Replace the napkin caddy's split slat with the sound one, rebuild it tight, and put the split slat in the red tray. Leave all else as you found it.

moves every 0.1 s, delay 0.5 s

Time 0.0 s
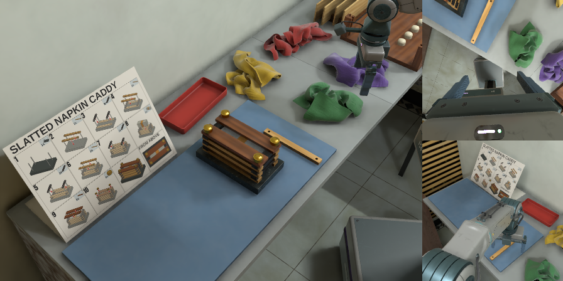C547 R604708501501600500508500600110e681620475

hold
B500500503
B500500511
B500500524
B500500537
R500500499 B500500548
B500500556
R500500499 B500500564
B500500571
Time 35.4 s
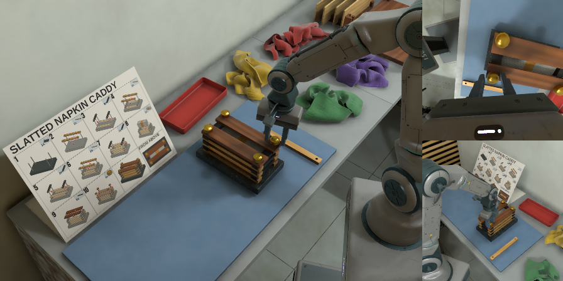C547 R545740473500600500411500545035e601623437

R500500500499553500500
R500500500500552500500
R500500500500552500500
R500500500499553500500
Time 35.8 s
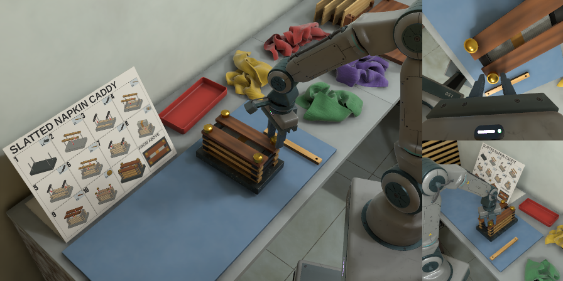C547 R545740473500600500477500597035e599623435

R500500500499553500500
R500500500500553500500
R500500500500552500500
R500500500499552500500
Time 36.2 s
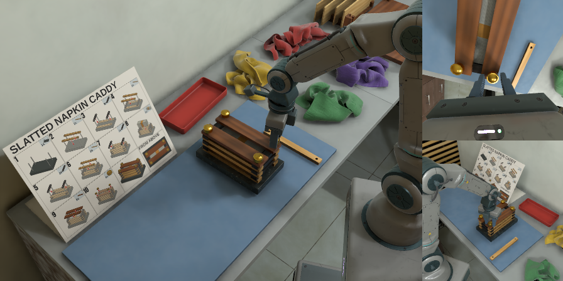C547 R545740473500600500551500586035e598623433

R500500500499553500500
R500500500500553500500e501500500
R500500500500553500500
R501500501500553500500
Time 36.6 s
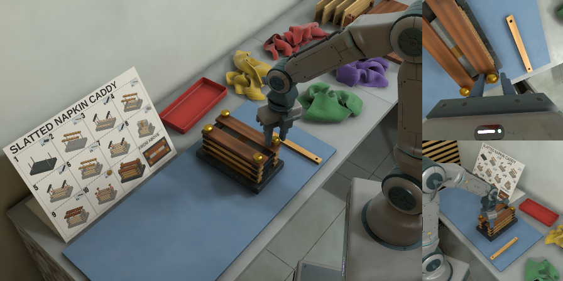C547 R545740473500600500594500534035e597623433

R500500500500549500500
R500500500500531500500
hold
R500500500500502500500
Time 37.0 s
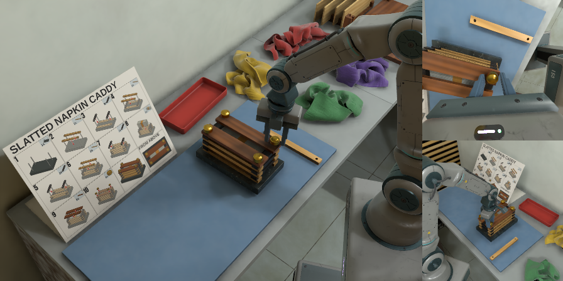C547 R545740473500600500591500459035e596623432

hold
hold
R500500500500495500465
R500500500500489500500
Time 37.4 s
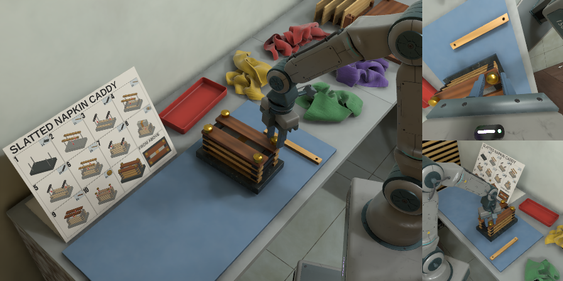C547 R546740473500600500547500411035e596623431

R500499500500472500500
R500499500500455500500
R500499500500446500500
R500499500500445500500
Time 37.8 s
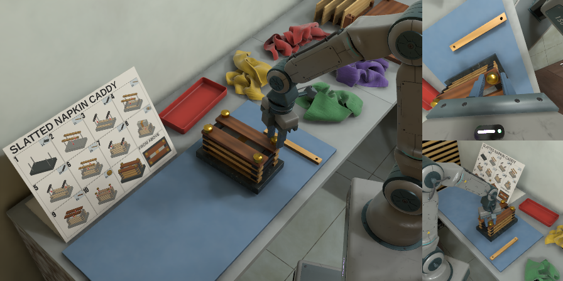C547 R546740473500600500546500411034e596623431

R500499499501445500500
R500499499501445500500
R501499499500444500500
R501498499500444500500
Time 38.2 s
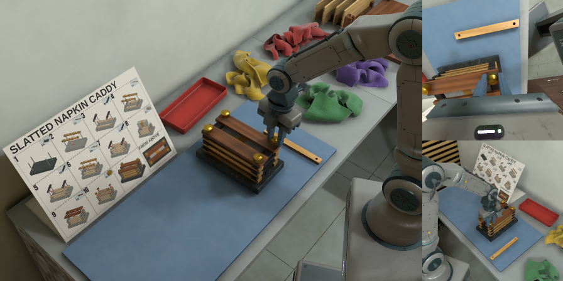C547 R545740473500600500576500435024e596623432

R501498499500445500500
R501498499500445500500
R501498499501445500500
R501498500501445500500
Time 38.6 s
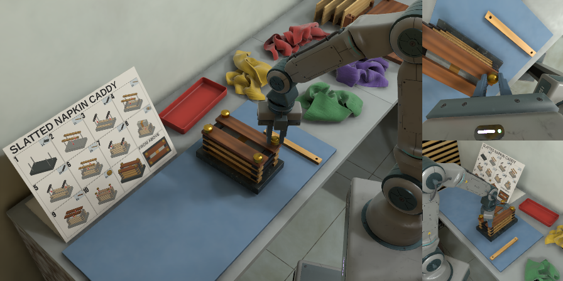C547 R545740473500600500598500520024e597623433

R501498500501445500500
R501498500501444500500
R501498500501444500500
R501497500501445500500
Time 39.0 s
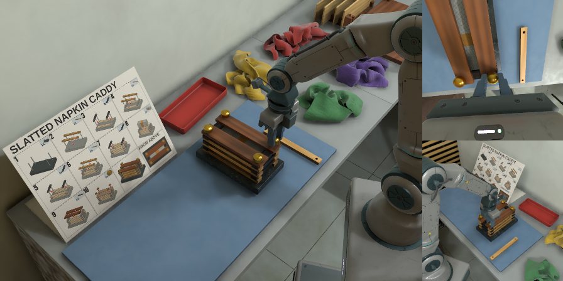C547 R545740473500600500552500585024e598623434

R501497500501445500500
R501497500501445500500
R501497500501445500500
R500499500501445500500e506500505
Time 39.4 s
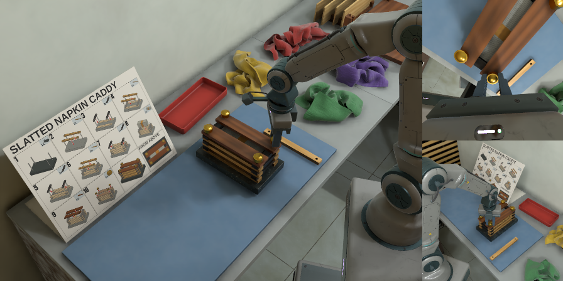C547 R545740473500600500474500597024e599623435

R500500500500445500500
R500499500500445501500
R500499500500445501500
R500499500501448500500
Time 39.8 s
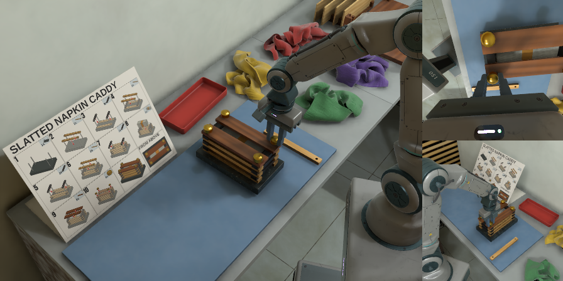C547 R545739473500600500412500548024e600623436

R500500500501467500500
R500500500500488500500
R500500500500498500500
hold
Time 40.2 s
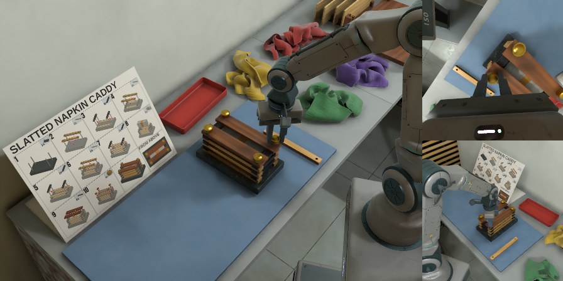C547 R545739473500600500405500470024e602623438

R500498500
R500489499
R499480498500503500500
R493476492500516500500
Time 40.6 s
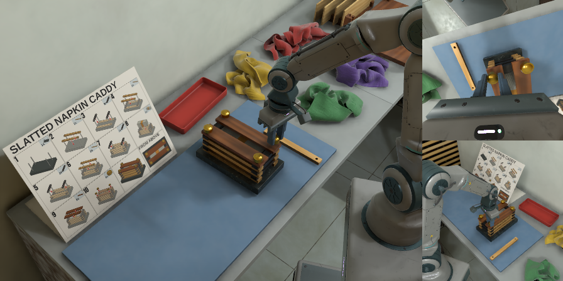C547 R546739473500600500424500436024e603623439

R485477484499532500500
R477486475499544500500
R473496470499549500500
R471504468499551500500
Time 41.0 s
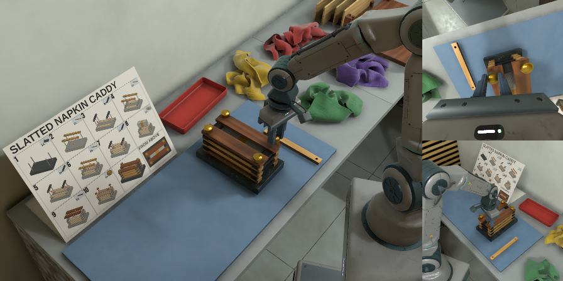C547 R545736473500600500423500436024e604622435

R471507468499552500500
R472511468499553500500
R472515469499552500500
R474521471499552500500
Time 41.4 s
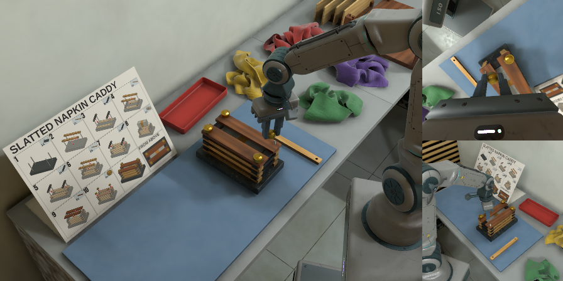C547 R538729465500600500402500480024e603622431

R477526473499552500500
R480531477499553500500
R483535481500553500500
R487538486500552500500e467514501
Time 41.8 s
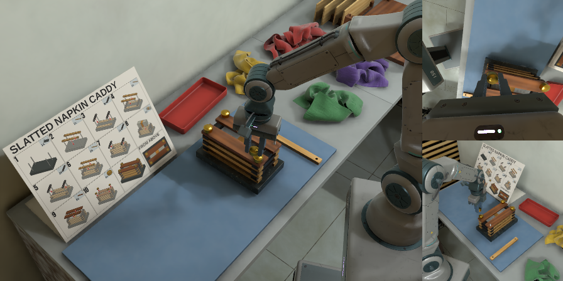C547 R528731453500600500410500544024e597623433

R491540489500552500500
R495540494499550500500
R497538497499544500500
R499529499500529500500
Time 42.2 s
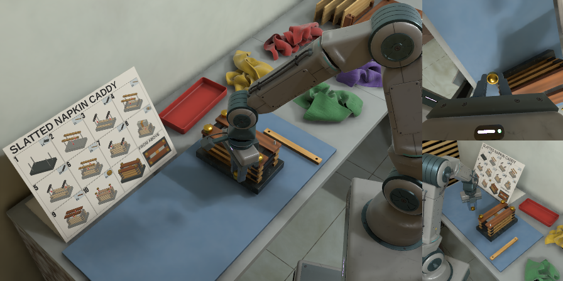C547 R516744441500600500475500597024e580629434

R500520500500513500500
R500509500
R501503500
hold
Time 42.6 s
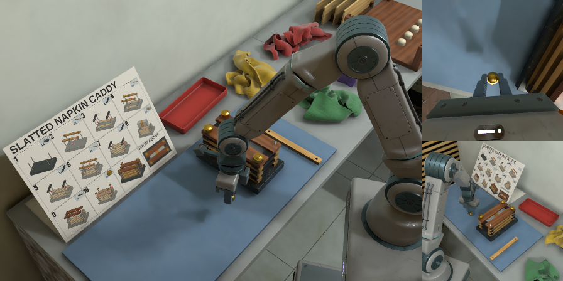C547 R513759437501600500539500592024e570634434

R501501500500500500500
R501501500500500500518
hold
hold
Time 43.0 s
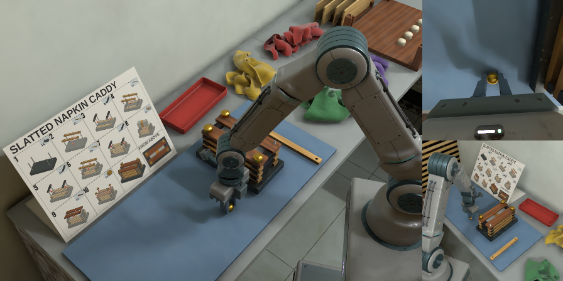C547 R513768437501600500562500578024e563638433

R500500500
R500497500500502500500
R500486500500510500500
R500474501500521500500
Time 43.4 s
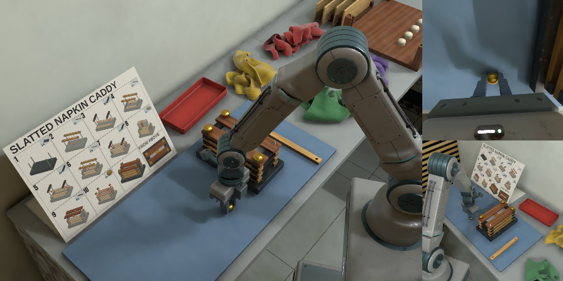C547 R513768437500600500563500578024e563638433

R501465502500536500500
R502462502500549500500
R504461504500555500500
R506461507499556499500
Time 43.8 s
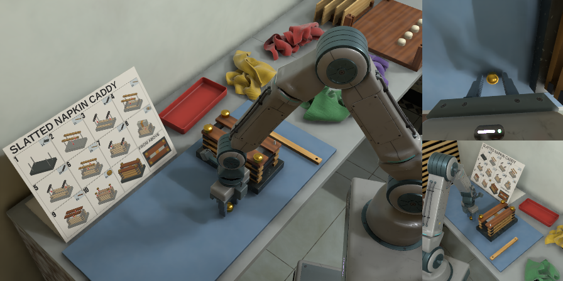C547 R513768437500600500563500577042e563638432

R509463510499556499500
R513465513500556500500
R517469517500556500500
R521474521500556500500
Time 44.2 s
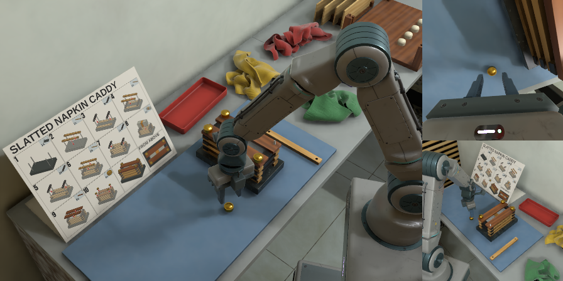C547 R513755438500600500592500538042e571631426

R524481525500556499500
R525488527500555500500
R525496526500553500500
R522503523500547500500
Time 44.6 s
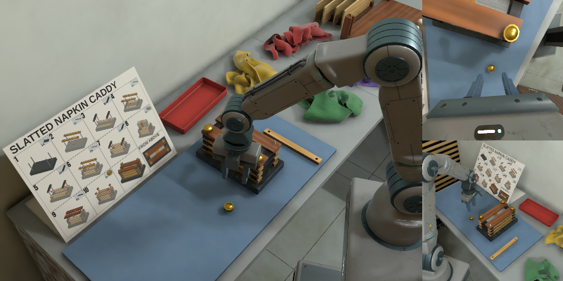C547 R518737442500600500586500449042e585625420

R513507514500529500500
R505508505
R500505500
R499503499500500500500
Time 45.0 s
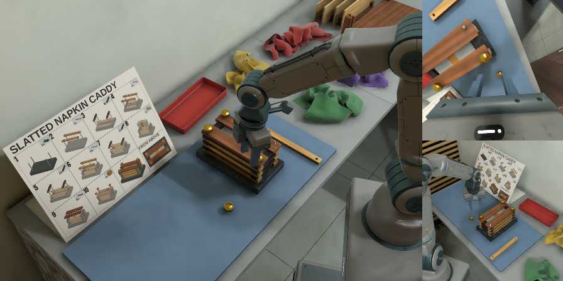C547 R527730451500600500531500405042e593623420

hold
hold
hold
hold
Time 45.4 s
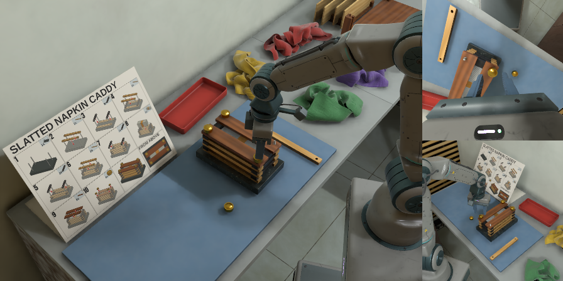C547 R533733457500600500486500401042e594622421

hold
R500509501
R500517501
R500519501500500499500
R500514501
R500508500
